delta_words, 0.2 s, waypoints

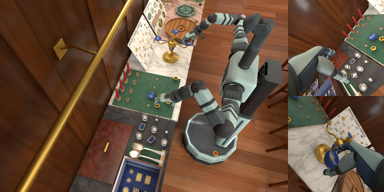R 342 1143 1299, -1 100 0, -99 -1 12, 66, tips 12 -1 105, 20 78 106, 5 78 105, -9 34 55. L 102 989 611, 0 100 0, 93 0 -36, 81, tips 13 10 103, 18 -89 104, 3 -89 105, -11 -90 102. Base. Camera 1344, -2 83 56, 100 2 0

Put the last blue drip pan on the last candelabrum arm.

R left 1 up 14 near 1 close 1t500500500i500500500m500500500r500500500 L right 0
